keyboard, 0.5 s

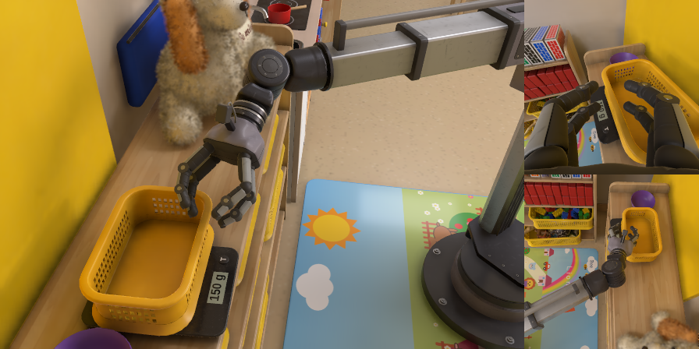R -84 513 522, -36 44 -82, -91 0 41, 36, tips 18 -26 147, 18 26 147, -18 26 147, -18 -26 147. Camera 1397, 0 65 76, 100 0 0

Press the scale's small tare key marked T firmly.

> d24 f14 w7 i3 e29 l3
